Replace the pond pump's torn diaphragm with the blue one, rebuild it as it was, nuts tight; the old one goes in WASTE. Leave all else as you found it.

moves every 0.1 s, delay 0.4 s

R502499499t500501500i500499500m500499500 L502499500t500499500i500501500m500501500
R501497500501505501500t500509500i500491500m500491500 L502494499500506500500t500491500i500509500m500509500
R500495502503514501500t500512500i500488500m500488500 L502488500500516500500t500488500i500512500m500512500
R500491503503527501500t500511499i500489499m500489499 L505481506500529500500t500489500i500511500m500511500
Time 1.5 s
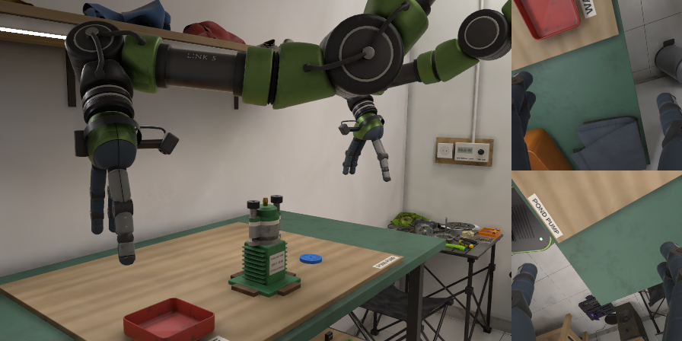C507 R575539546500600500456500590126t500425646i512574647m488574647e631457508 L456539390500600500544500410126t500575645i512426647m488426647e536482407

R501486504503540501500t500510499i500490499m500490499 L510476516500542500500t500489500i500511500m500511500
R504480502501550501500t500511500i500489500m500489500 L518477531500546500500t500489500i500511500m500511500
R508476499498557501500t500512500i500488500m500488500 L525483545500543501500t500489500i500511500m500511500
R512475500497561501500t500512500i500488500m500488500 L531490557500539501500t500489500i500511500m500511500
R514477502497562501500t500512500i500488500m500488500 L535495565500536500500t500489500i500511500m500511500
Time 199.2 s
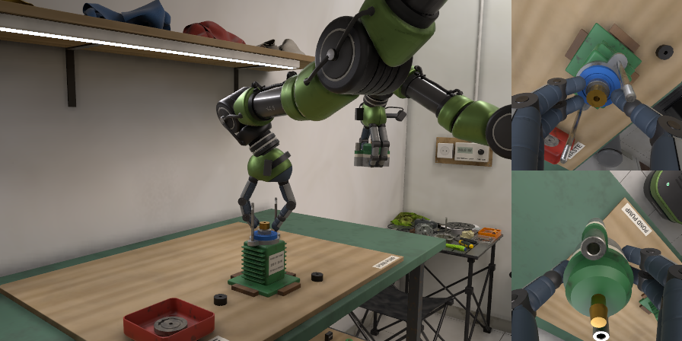C507 R577530543500600500513500401049t500467645i512533646m488533646e627508461 L506556480492600500600508501026t500523645i512480646m488479646e539484407

hold
L500499497500500500500t500496500i500503500m500503500
Li500504500m500504500
Lt500496500
L500499498500505500500t500496500i500504500m500504500
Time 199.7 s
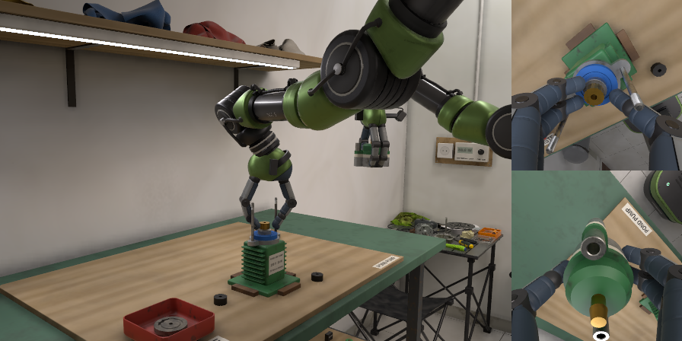C507 R577530543500600500513500401049t500467645i512533646m488533646e627508461 L507556480493600499599507514026t500522645i512480646m488479646e539486405

L500499498500524500500t500499500i500501500m500501500
L500499497500547501500t500490496i500507498m500507498
L500499497500565500500t500479490i500515494m500515494
L500499496500575500500t500471484i500522490m500522490
L500498496500579500500t500471483m500520490
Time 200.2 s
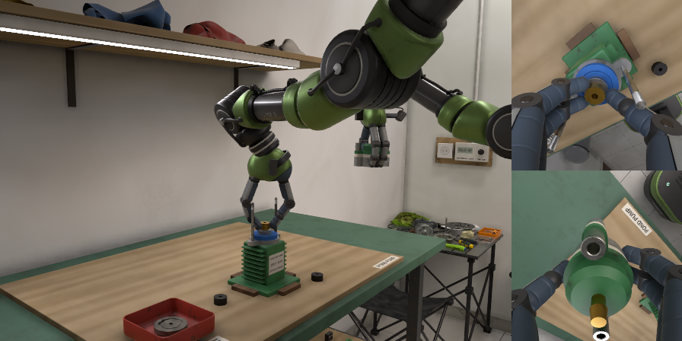C507 R577530543500600500513500401049t500467645i512533646m488533646e627508461 L507556480493600500599507509016t500517645i512484646m488484646e539485406

L499497496500581500500t500472484m500519491
L499497496499582500500t500473485
L499497497499579500500m500518492
L499497497498559500500
hold
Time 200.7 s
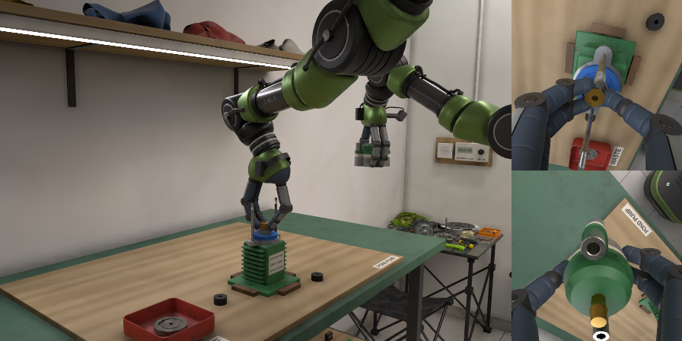C507 R577530543500600500513500401049t500467645i512533646m488533646e627508461 L506556479495600506567508427009t500514643i512488645m488488645e538472417

L500497497499516501500
hold
Lt500474487i500518492
hold
hold
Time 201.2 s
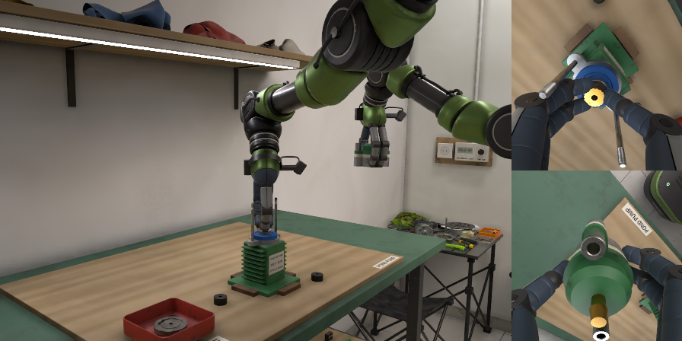C507 R577530543500600500513500401049t500467645i512533646m488533646e627508461 L506556479501600507502507400009t500514643i512488645m488488645e542473418

Lt500481491i500514494m500514494
L500498498500496500500t500494497i500505498m500505498
L501498498500480500500t500501500i500499500m500499500
L502497498500461500500t500502500i500498500m500498500
L502497497500445500500t500502500i500497500m500497500
L502498497499437499500t500502500i500497500m500497500
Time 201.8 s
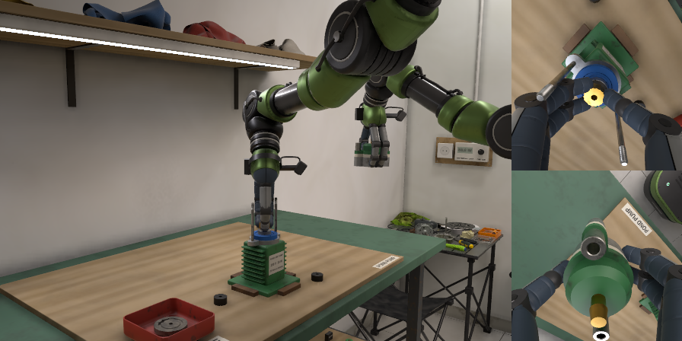C507 R577530543500600500513500401049t500467645i512533646m488533646e627508461 L506556479500600507501507400009t500514644i512488645m488487645e542474418

L502498497500432499500t500501499
L502498498500427499500t500500499
L503498497500423499500
L503498497500421499500t500498499
L503498497500427498500
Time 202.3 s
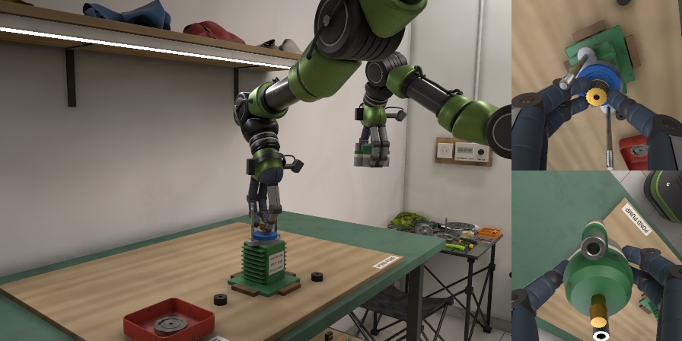C507 R577530543500600500513500401049t500467645i512533646m488533646e627508461 L506556480496600506553507415018t500519645i512484645m488484645e537466420

L503498497500447498500
hold
Lt500500501i500498500m500498500
Lt500502502i500497501m500497501
Lt500503502i500497501m500497501
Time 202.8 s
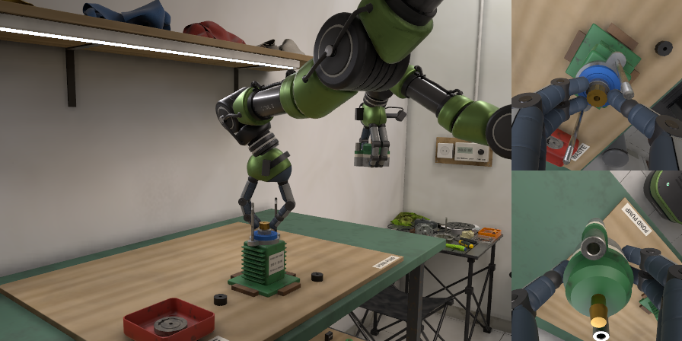C507 R577530543500600500513500401049t500467645i512533646m488533646e627508461 L506556480493600500600507497018t500519643i512483646m488483645e539484407

Lt500503501
Lt500496500i500504500m500504500
L500499498500500501500t500496500m500504500
Lt500496500i500505500m500504500
L500499498500501501500t500499500i500501500m500501500
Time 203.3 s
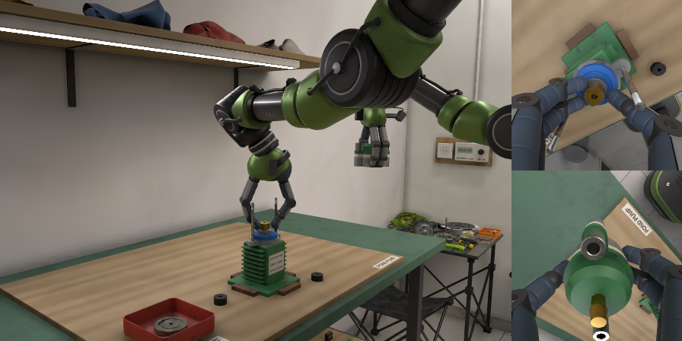C507 R577530543500600500513500401049t500467645i512533646m488533646e627508461 L507556480494600499599506514023t500521645i512480646m488481646e539486405

L501499498500508501500t500487495i500510497m500510497
L500499497500529501500t500480491i500516494m500515494
L500499497500550501500t500486494i500511496m500510496
Rm500482496 L500499497500568500500t500487494
L499499497500576499500t500486493i500511495m500509496
L499498496500580499500t500484493i500512495m500510496
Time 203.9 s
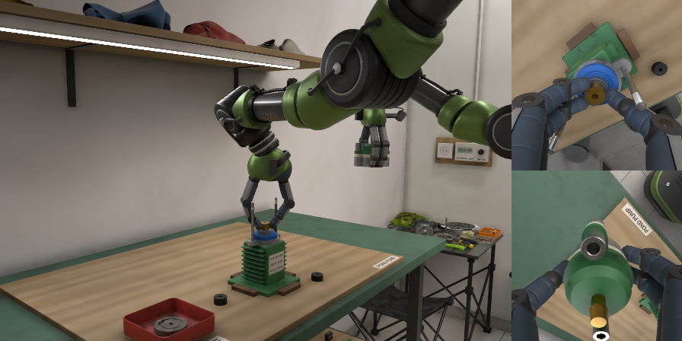C507 R577530543500600500513500401049t500467645i512533646m488533646e627508461 L507556480493600499599507511011t500515644i512486646m488487646e539485406

L499498496500582499500t500482492i500512495m500511496
L499498496499582500500t500476488i500516493m500515494
L499498496499576500500t500475487i500517492m500516493
L500498497499554500500
L500498497499531500500t500476488
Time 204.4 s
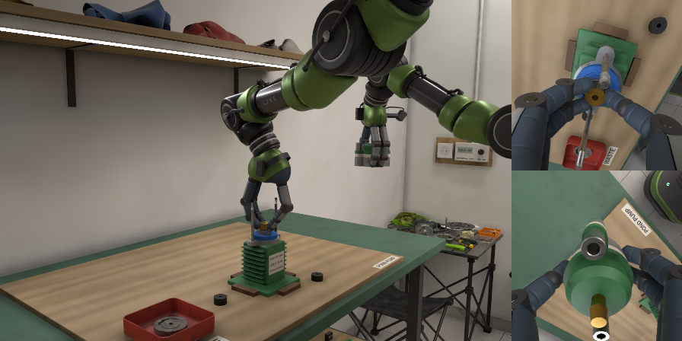C507 R577530543500600500513500401049t500467645i512533646m488533646e627508461 L506556479495600506572508431010t500515644i512488645m488488645e537471417

Lt500477488
hold
hold
hold
Lt500485494i500511496m500510496
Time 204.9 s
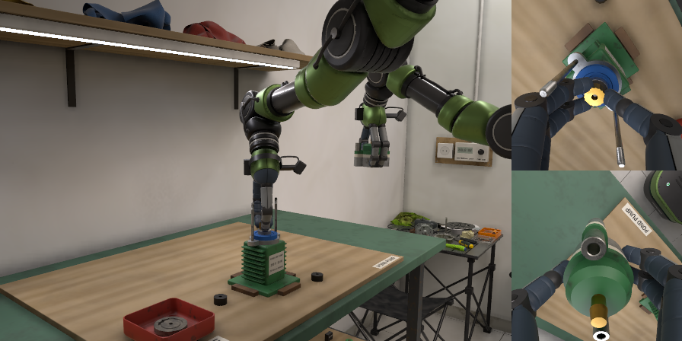C507 R577530543500600500513500401049t500467645i512533646m488533646e627508461 L506556479501600507503507400009t500514643i512488645m488488645e542473418

L501498498500496501500t500496499i500503499m500503499
L501498498500476501500t500501500i500499500m500499500
L502498498500453500500t500502500i500498500m500498500
L502498498501434500500t500503500i500496500m500497500
L503498498500424499500t500501499m500497500
L503498497500420499500
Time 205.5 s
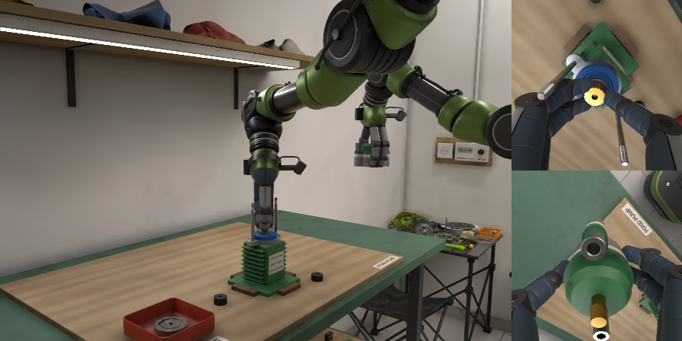C507 R577530543500600500513500401049t500467645i512533646m488533646e627508461 L506556479500600507503507400011t500515644i512487646m488487645e542472419

L503498497500419499500
L502498497500419499500
L503498497500423499500
L502498497500442498500
L502498497500465498500
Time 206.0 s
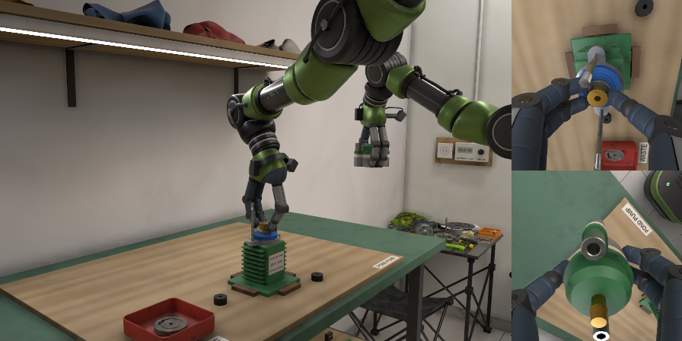C507 R577530543500600500513500401049t500467645i512533646m488533646e627508461 L506556480494600505577508437019t500520644i512483646m488484645e537474415

Lt500499500i500499500m500498500
L501499498t500501501i500497500m500497500
Lt500502502i500497501m500496501
Lt500503502
Lt500499501i500503501m500502501
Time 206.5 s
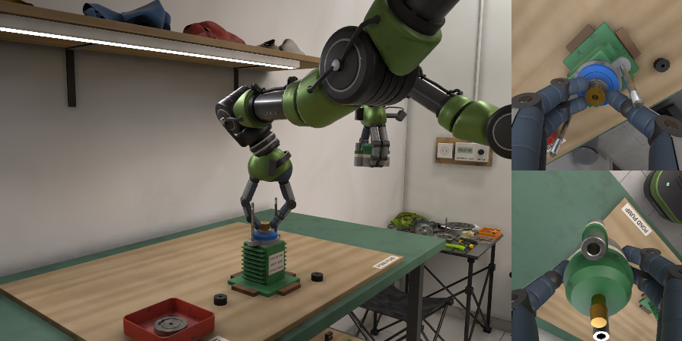C507 R577530543500600500513500401049t500467645i512533646m488533646e627508461 L507556480493600499599507512018t500519643i512483646m488484645e539486405

Lt500496500i500505500
Lt500495500i500505500m500504500
L501499498500501500500t500499500i500501500m500501500
L501499498500505500500t500491497i500507498m500507498
L500499498500524501500t500484492i500514494m500513495
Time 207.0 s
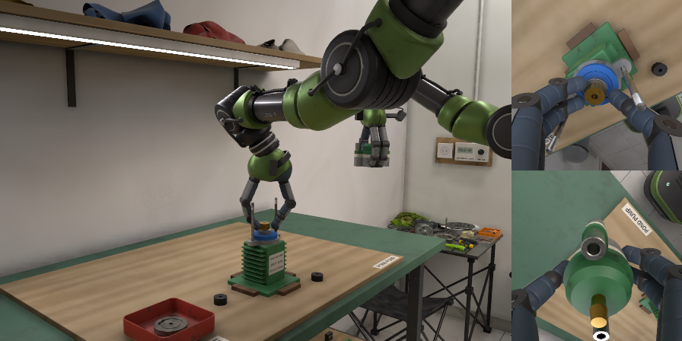C507 R577530543500600500513500401049t500467645i512533646m488533646e627508461 L507556480493600499599507515020t500519645i512483647m488482646e539486405

L500499497501546501500t500489495i500510496m500508497
L500499497501565500500t500489495i500509496m500507497
L500498497500576500500t500487495i500510496m500508497
L500498497499580499500t500483492i500513495m500511496
L499498497499582499500t500479490i500516494m500514495
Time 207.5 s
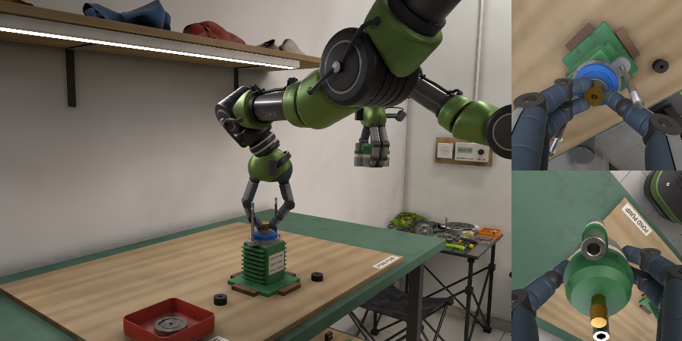C507 R577530543500600500513500401049t500467645i512533646m488533646e627508461 L507556480492600500600508496010t500514644i512487646m488487645e539484407

L499498497499582499500t500476488i500517493m500515494
L499497496499579500500t500475487i500517492m500515493
L500497496499559500500t500477488i500516493m500514494
L500497496499536501500t500478489i500515493m500513494
hold
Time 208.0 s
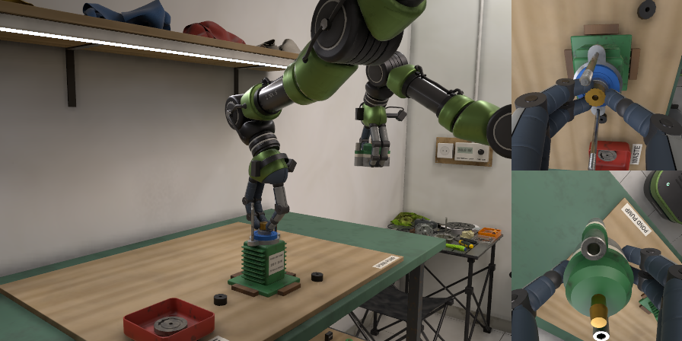C507 R577530543500600500513500401049t500467645i512533646m488533646e626508461 L506556479497600507550508414009t500515644i512488645m488489645e537467420

L501498497t500481491i500514494m500511495
Lt500486494i500510496m500508497
hold
Lt500490496i500508497m500506498
L501498498t500496499i500503499m500502499
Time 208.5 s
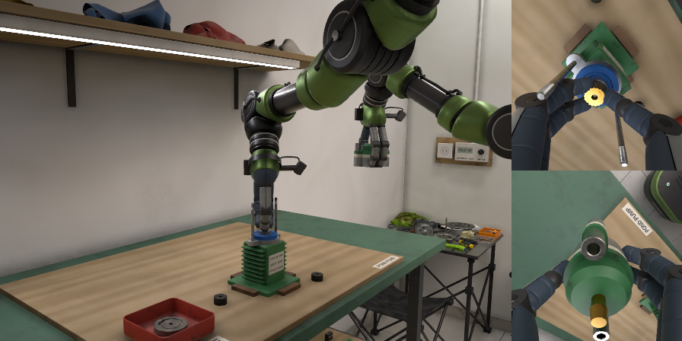C507 R577530543500600500513500401049t500467645i512533646m488533646e627508461 L506556479500600507501507400009t500514644i512488646m488488645e542474418

L501498498500495500500t500501500i500499500m500499500
L501498498500476500500t500502500i500498500m500498500
L502498498500453500500t500503500i500497500m500497500
L502498498500434499500i500497500m500497500
L503498498500424499500t500501499
L502498497500420499500t500500499
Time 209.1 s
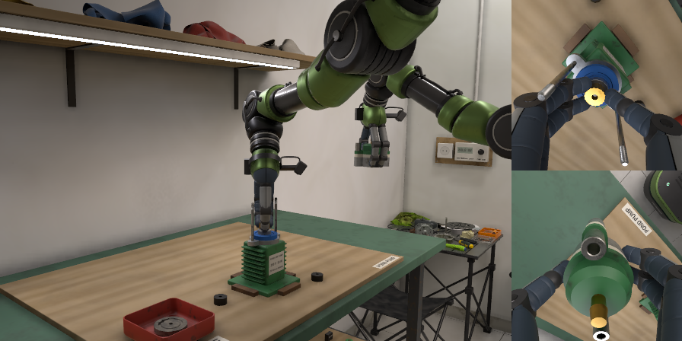C507 R577530543500600500513500401049t500467645i512533646m488533646e627508461 L506556479500600507506507400014t500517644i512486646m488486646e542472419

L503498497499419499500
L502497496500419499500
L503497497500423498500
L503498497500442498500t500498500
L503498497500465498500t500499500
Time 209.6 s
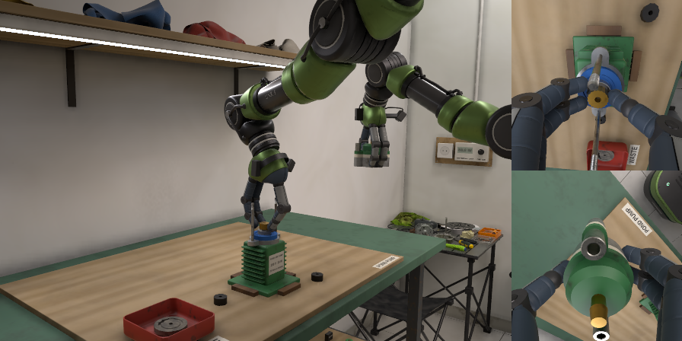C507 R577530543500600500513500401049t500467645i512533646m488533646e627508461 L506557480493600504583508445020t500520644i512483646m488483646e537473415

Lt500500501i500497500m500498500
Lt500502501m500497500
Lt500502501m500497501
Lt500502501
Lt500498501i500503501m500502501
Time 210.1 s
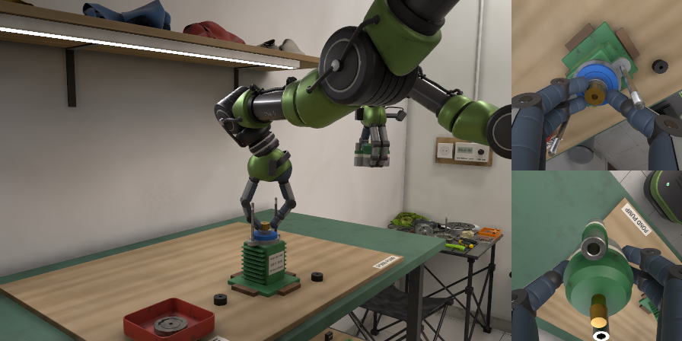C507 R577530543500600500513500401049t500467645i512533646m488533646e627508461 L507556480494600499599506513019t500519644i512482646m488483646e539486406

Lt500496500i500504500m500504500
L501499498500501501500t500495500i500504500m500505500
Lt500499500i500501500m500501500
L501499498500505501500t500490496i500508497m500508497
L500499498501524501500t500480491i500517494m500516494
L500499497501546500500t500482492i500515495m500514495
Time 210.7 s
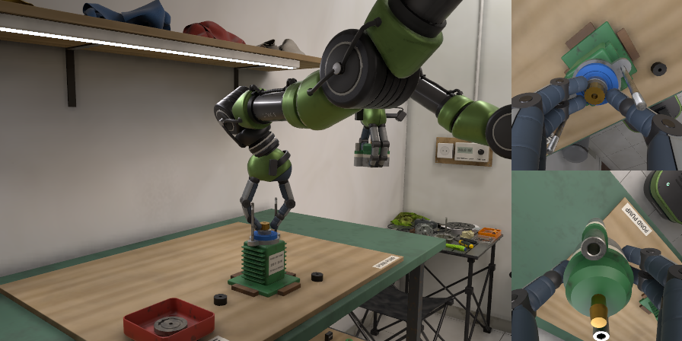C507 R577530543500600500513500401049t500467645i512533646m488533646e627508461 L507556480494600499599506514017t500517645i512483647m488483646e539486405

L499499497500565500500i500513495m500511496
L499498497500575500500t500482491i500513494m500512495
L499498497500580500500t500481491i500514494
L499498497500582499500t500480490i500514494m500513494
L499498497499582500500t500479489i500515494m500514494
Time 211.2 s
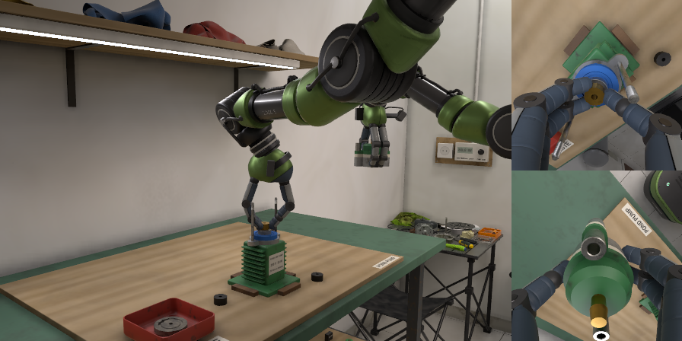C507 R577530543500600500513500401049t500467645i512533646m488533646e627508461 L507556479492600502597508479010t500514644i512487646m488488645e538481409

L499498497499579500500t500479490
L500498497499559500500
Lt500478489
L501498497499516501500
L501498498t500481491i500514494m500512495
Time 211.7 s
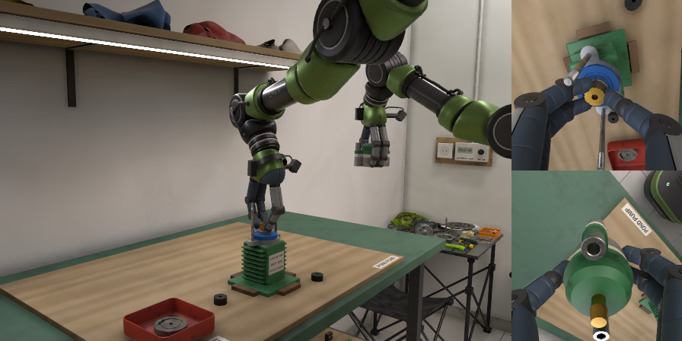C507 R577530543500600500513500401049t500467645i512533646m488533646e626508461 L506556479498600508531508405009t500514644i512487645m488488645e539470419

Lt500485494i500511496m500509497
Lt500483493i500513495m500511496
Lt500486494i500510496m500509496
Lt500495498i500504499m500503499
L501498498500496500500t500501500i500499500m500499500
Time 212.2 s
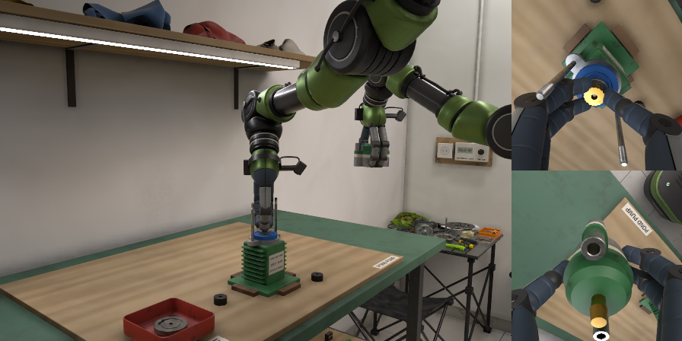C507 R577530543500600500513500401049t500467645i512533646m488533646e627508461 L506556479500600507501507400009t500514644i512487646m488488645e542474418

L502499498500476500500t500502500i500498500m500498500
L502499498501453500500t500502500i500497500m500497500
L502498498501434500500t500502500i500496500m500497500
L503498498500424499500t500501499i500497500
L502498498500420499500
L502498497500419499500
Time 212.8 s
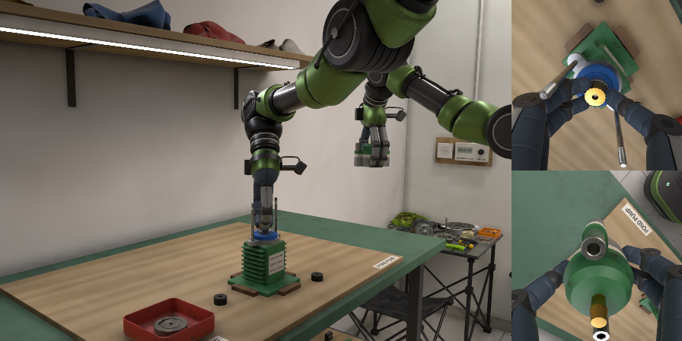C507 R577530543500600500513500401049t500467645i512533646m488533646e627508461 L506556480498600507518507402016t500518645i512485646m488485646e540471419

L502498497500419499500
L503498497500422498500
L503498497500442498500
L503498497500465498500
Lt500500501i500498500m500498500
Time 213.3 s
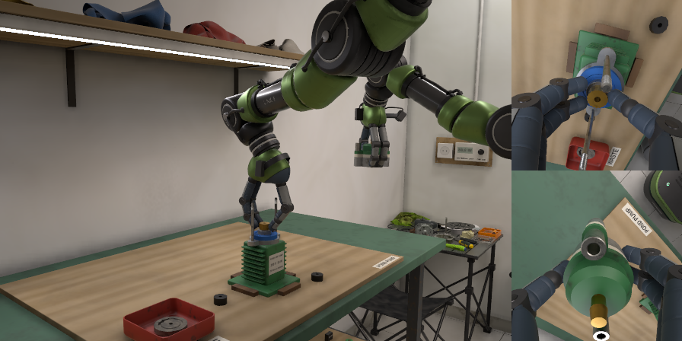C507 R577530543500600500513500401049t500467645i512533646m488533646e627508461 L506556480492600503593509464020t500520644i512482646m488483646e538478412

Lt500502501m500497500
Lm500497501
Lt500502501
Lt500498501i500503501m500503501
Lt500497500m500504500
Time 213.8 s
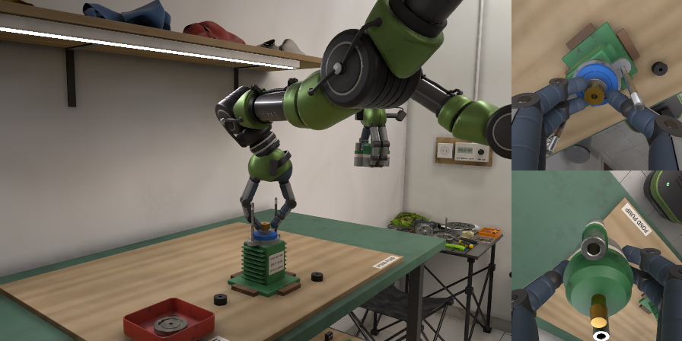C507 R577530543500600500513500401049t500467645i512533646m488533646e627508461 L507556480493600499599507514021t500520644i512481646m488482646e540486405

L500499498t500496500i500504500m500505500
L500499498500501500500t500499500i500501500m500501500
L500499498500505500500t500490496i500508497m500508497
L500499498500524500500t500478490i500518493m500517493
L500499497500546500500t500475487i500521491m500520491
L500498497501565500500
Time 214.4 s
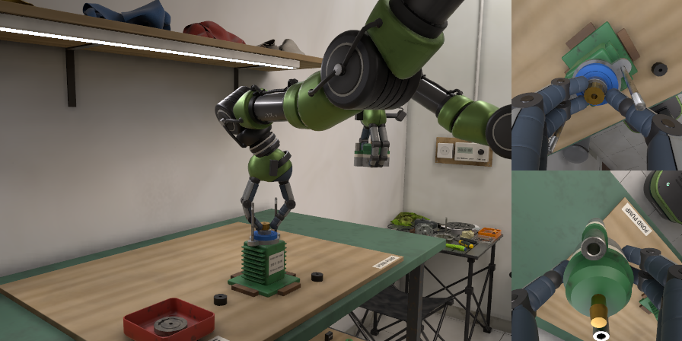C507 R577530543500600500513500401049t500467645i512533646m488533646e627508461 L507556480493600499599507514017t500518645i512483647m488484647e539486405

L500498497501576500500t500476487i500518492m500518492
L499498497500580500500
L499498497499582500500t500477488i500517492m500517492
L499498497499582500500
L499498497499579500500t500478489i500516493m500516493
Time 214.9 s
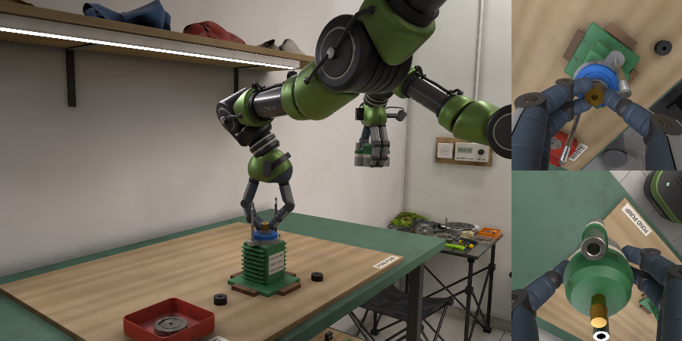C507 R577530543500600500513500401049t500467645i512533646m488533646e627508461 L507557479493600504591508460009t500514644i512488645m488488645e537478412

L500498497499559500500
L500498497499536500500
hold
hold
hold
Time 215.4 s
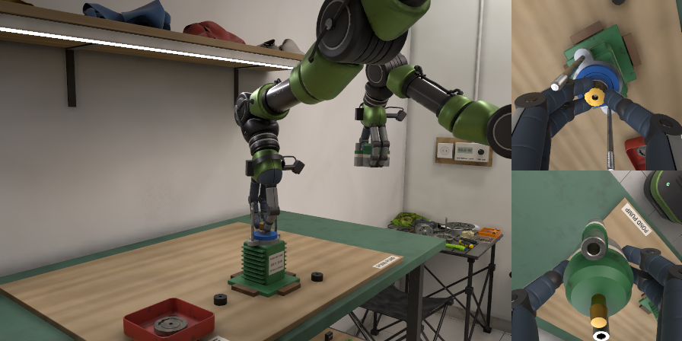C507 R577530543500600500513500401049t500467645i512533646m488533646e626508461 L506557479500600508515508401009t500514644i512488645m488489645e541472419

hold
Lt500484492i500511495m500512495
L501498498500496500500t500494498i500504499m500504499
L501498498500476500500t500501500i500499500m500499500
L502498498500453500500t500502500i500498500m500498500
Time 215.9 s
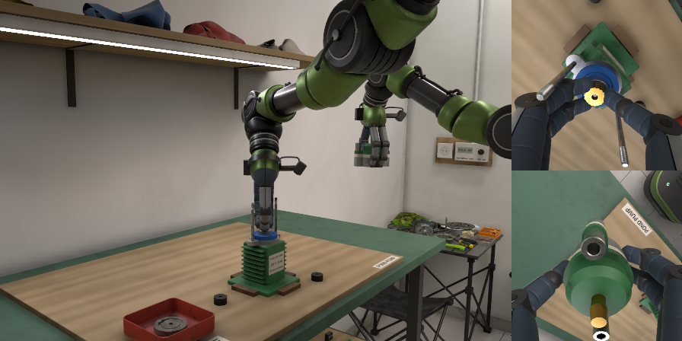C507 R577530543500600500513500401049t500467645i512533646m488533646e627508461 L506556479501600507500507400009t500514644i512488645m488488645e542473418

L502498498500434500500t500502500i500497500m500497500
L503498498500424500500t500502500i500497500m500497500
L503498498500420500500t500500499
L503498497500419499500t500499499
L502498496500418499500
L502498497500422498500
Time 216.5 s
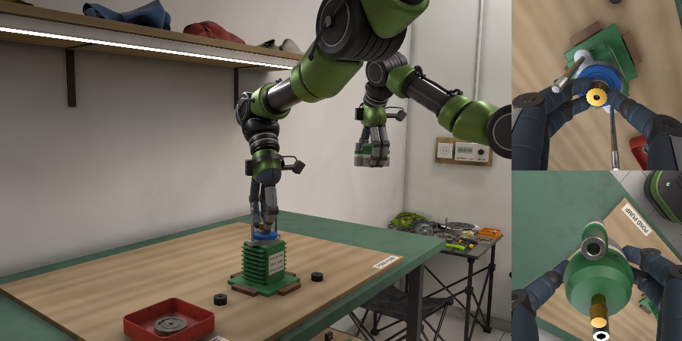C507 R577530543500600500513500401049t500467645i512533646m488533646e627508461 L506557480497600507544508411017t500519644i512485646m488486646e537468420

L503498497500442498500t500498499
L503498497500465498500
Lt500500501i500498500m500497500
L501499498
Lt500502502i500497501m500497501
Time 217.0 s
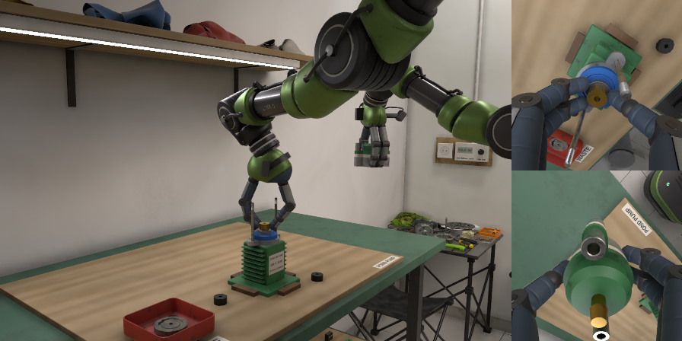C507 R577530543500600500513500401049t500467645i512533646m488533646e627508461 L506556480492600501599508494019t500519644i512483646m488484646e539484407

Lt500502501i500497501m500497501
Lt500498501i500503501m500502501
Lt500496500m500504500
L500499498501501500500t500496500i500505500m500505500
Lt500496499i500504499m500503499
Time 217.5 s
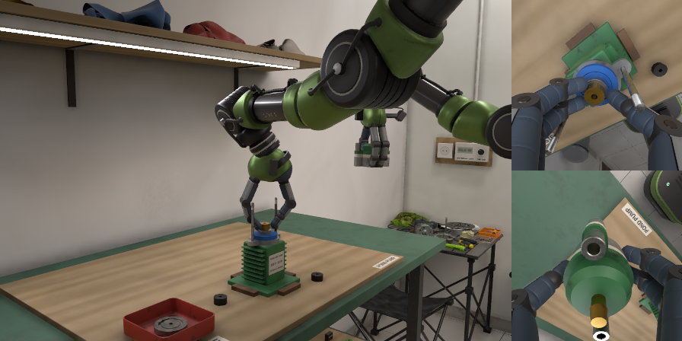C507 R577530543500600500513500401049t500467645i512533646m488533646e627508461 L507556480493600499599507515023t500520645i512480647m488480646e539486405

L500499498501505500500t500486494i500512495m500511496
L500499498500524501500t500479490i500517493m500516493
L500499497500547501500t500485493i500512495m500512496
L500498497500565501500t500484493i500512495m500511496
L499498497500576500500t500482492i500513495m500512495
L499498497499580499500t500480490i500515494m500514494
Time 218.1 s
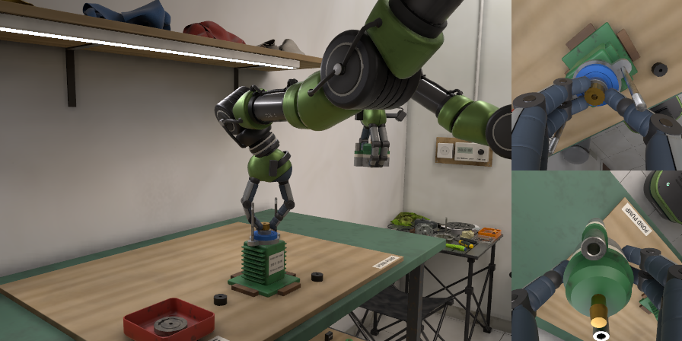C507 R577530543500600500513500401049t500467645i512533646m488533646e627508461 L507556480493600500599507512011t500514644i512487646m488487645e539486406

L499498497499582499500i500514494
L499498496499582499500m500513495
L499498496499579500500
L499498496499559500500
hold
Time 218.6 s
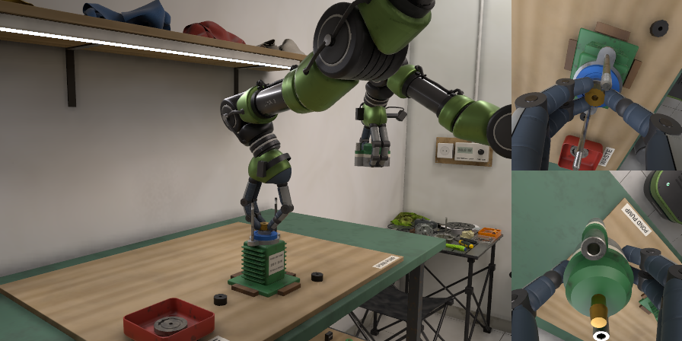C507 R577530543500600500513500401049t500467645i512533646m488533646e627508461 L506557480494600506575508434009t500515644i512489645m488488645e537469418

hold
hold
hold
hold
Lt500484493i500511496m500510496
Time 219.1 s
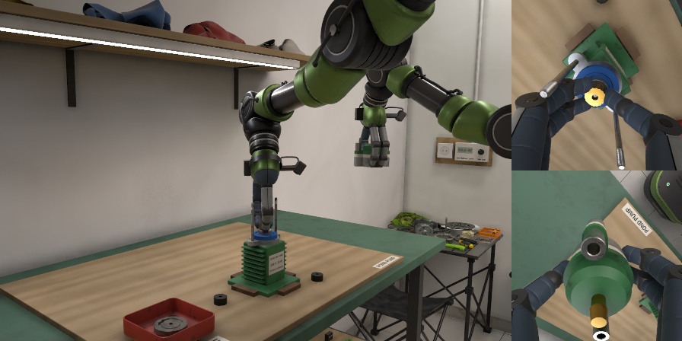C507 R577530543500600500513500401049t500467645i512533646m488533646e627508461 L506557479501600507504507400009t500514644i512488645m488488645e541472419

L501498498500496500500t500494498i500504499m500504499
L501498498500477500500t500501500i500499500m500499500
L502498498500454500500t500502500i500498500m500498500
L502498498500434500500t500503500i500497500m500497500
L503498498500424500500i500496500m500497500
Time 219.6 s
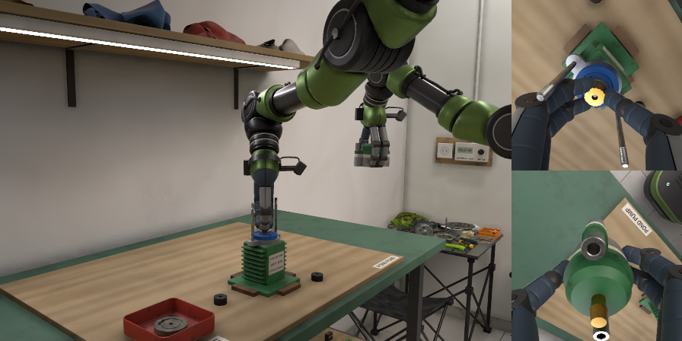C507 R577530543500600500513500401049t500467645i512533646m488533646e627508461 L506557479501600507502507400010t500515644i512488646m488488645e542473419

L503498498500420500500t500501499
L503498497500419499500
L502498496500419499500t500499499m500499500
L503497497500422499500
L503498497500442498500
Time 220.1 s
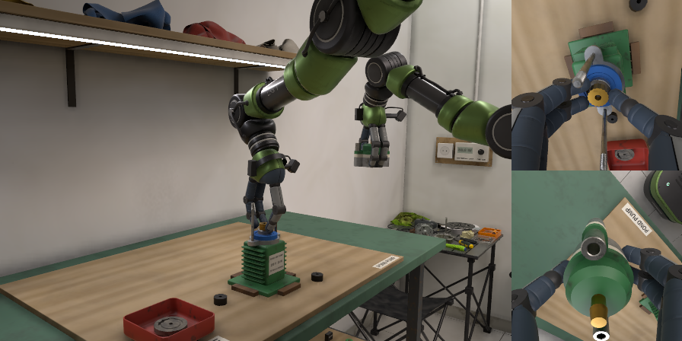C507 R577530543500600500513500401049t500467645i512533646m488533646e627508461 L506557480494600506570508429019t500520644i512484646m488484646e537470418

L503498498500465498500
Lt500500501i500498500m500498500
Lt500501501i500497500m500497500
Lt500502502i500497501m500497501
Lt500502501m500497501
